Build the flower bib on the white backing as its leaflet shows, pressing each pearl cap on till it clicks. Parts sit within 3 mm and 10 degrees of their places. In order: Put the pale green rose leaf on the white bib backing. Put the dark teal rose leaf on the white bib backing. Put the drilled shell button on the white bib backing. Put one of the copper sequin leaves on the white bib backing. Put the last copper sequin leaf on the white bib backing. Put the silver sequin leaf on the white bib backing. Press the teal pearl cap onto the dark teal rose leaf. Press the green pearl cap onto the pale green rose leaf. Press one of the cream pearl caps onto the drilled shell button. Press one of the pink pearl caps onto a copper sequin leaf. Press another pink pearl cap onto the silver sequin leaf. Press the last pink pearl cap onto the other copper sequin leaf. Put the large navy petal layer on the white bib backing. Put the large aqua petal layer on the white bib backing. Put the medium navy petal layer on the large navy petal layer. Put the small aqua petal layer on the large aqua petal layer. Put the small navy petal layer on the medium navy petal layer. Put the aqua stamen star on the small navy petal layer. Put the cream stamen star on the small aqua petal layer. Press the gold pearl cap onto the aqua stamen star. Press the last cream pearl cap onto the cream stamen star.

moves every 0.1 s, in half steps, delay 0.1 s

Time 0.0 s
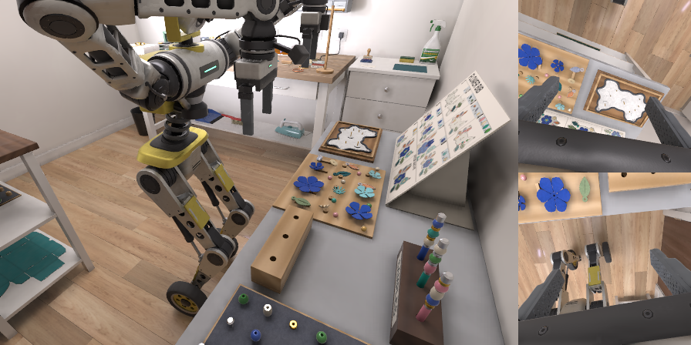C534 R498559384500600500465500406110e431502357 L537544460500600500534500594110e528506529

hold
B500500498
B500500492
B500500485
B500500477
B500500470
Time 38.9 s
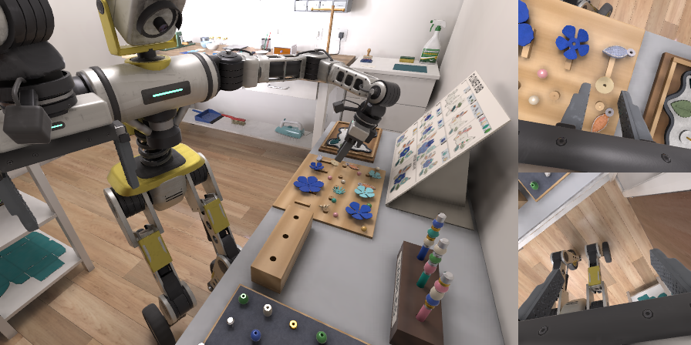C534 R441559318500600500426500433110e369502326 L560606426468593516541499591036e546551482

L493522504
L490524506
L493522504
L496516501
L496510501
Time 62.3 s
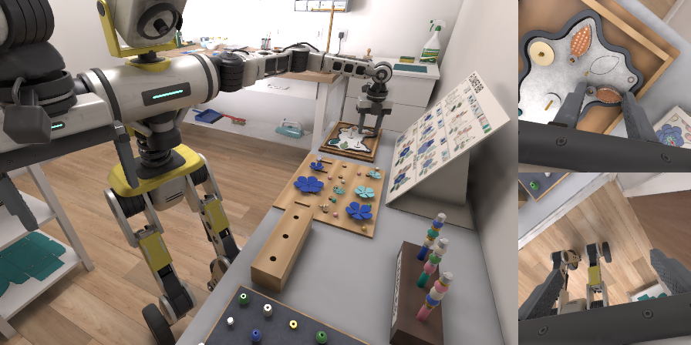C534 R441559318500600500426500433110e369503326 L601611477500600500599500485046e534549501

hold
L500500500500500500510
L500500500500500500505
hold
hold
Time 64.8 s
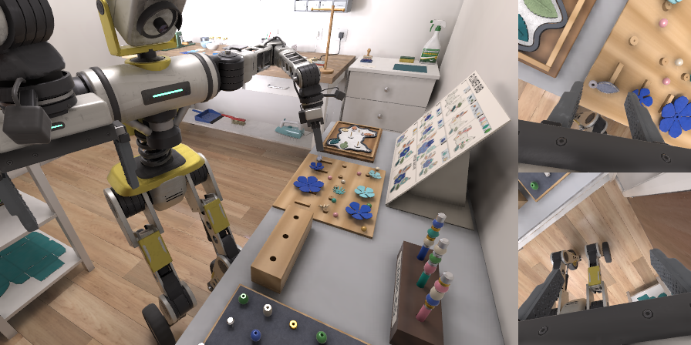C534 R441559318500600500426500433110e369502326 L547604436524595479481483403054e514546518

hold
hold
hold
L504512499500500500503
L507524497
L505526495
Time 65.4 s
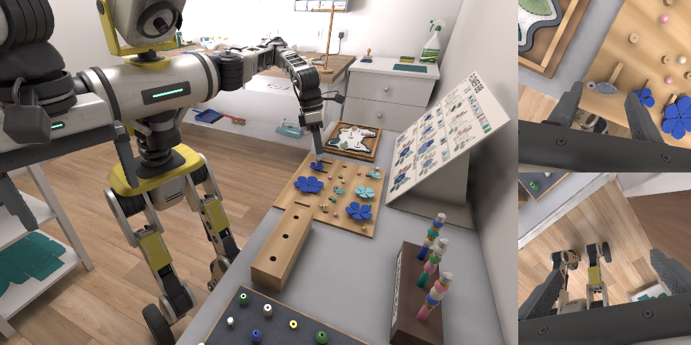C534 R441559318500600500426500433110e369502326 L548606436523595479480483404056e516546517

L505522495502500499500
L505516497
L502510499
hold
L500502500
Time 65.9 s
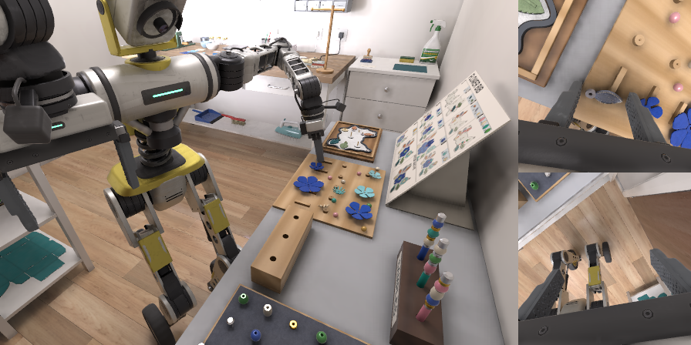C534 R441559318500600500426500433110e369502326 L549611435524595480480484403057e519546515

L500500500500500500485
hold
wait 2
L500500500500500500495
L500496500
L500490502
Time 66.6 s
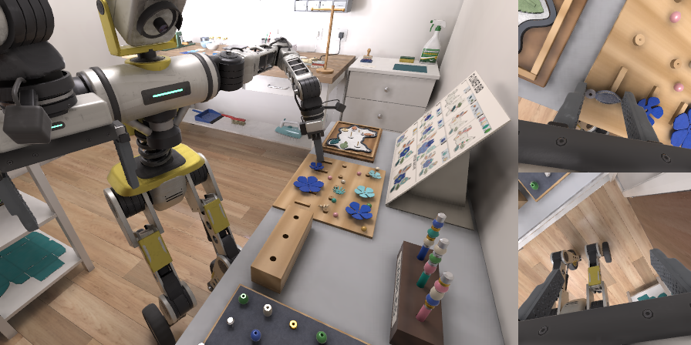C534 R441559318500600500426500433110e369502326 L549611435524595480480484403046e519546515

L497480503
L498474501
L498474500
L500480500
L500488502
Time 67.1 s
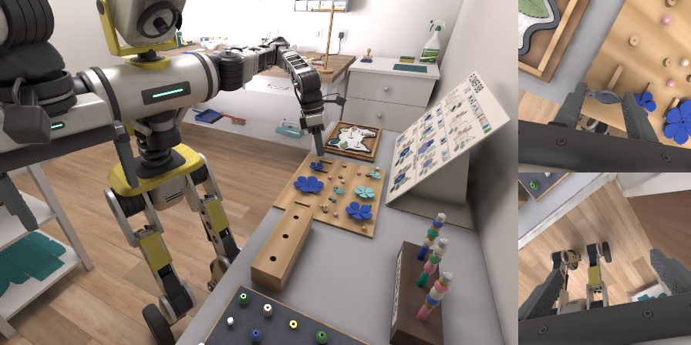C534 R441559318500600500426500433110e369502326 L548606435524595480480484403046e517546516

hold
hold
hold
L512486511497488505500
L527474527494472509500
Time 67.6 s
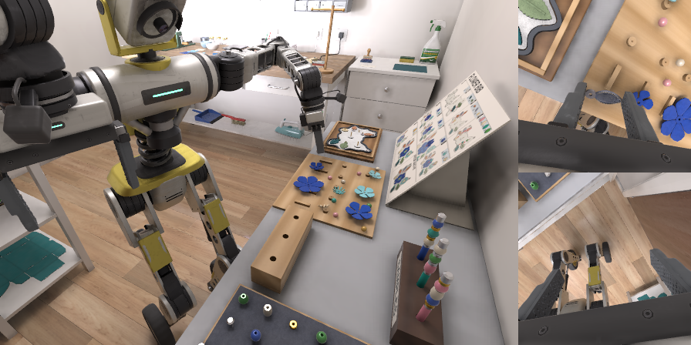C534 R441559318500600500426500433110e369502326 L548605435524595480480484403046e517546516

L543480543493456513500e478506515
L556492552492444517500e483506510
L557498555490438518500e486504509
L551500553492438517500e493500503
L548502548492438517500e500502500
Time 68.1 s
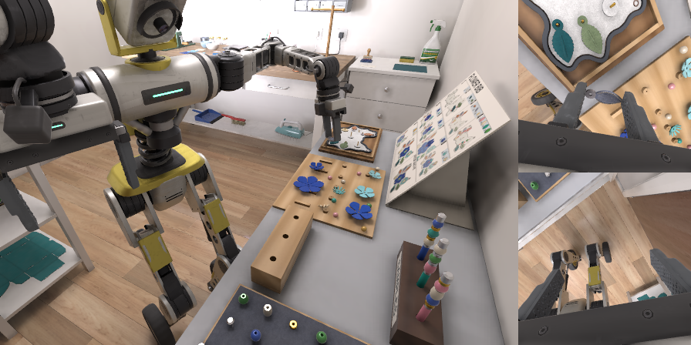C534 R441559318500600500426500433110e369502326 L562601448519596482531476408046e512547519

L547502546494438517500
L545500545494438515500
L545500544495436513500
L543502545494436515500
L545502545496438516500
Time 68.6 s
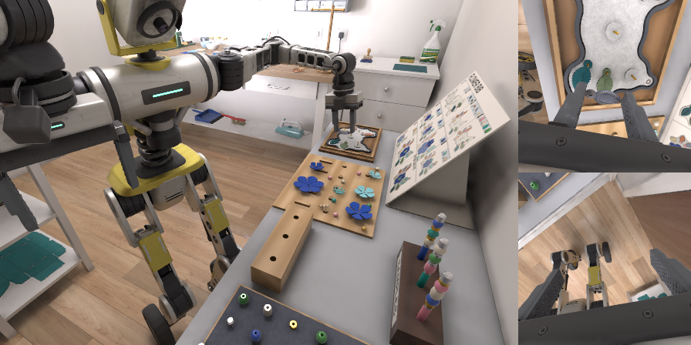C534 R441559318500600500426500433110e369502326 L574601461514598486581480444046e513546518

L545500544497438514500e519506490
L545500545497436512500
L548500548499436512500
L548502548499438512500
L550502549499438512500
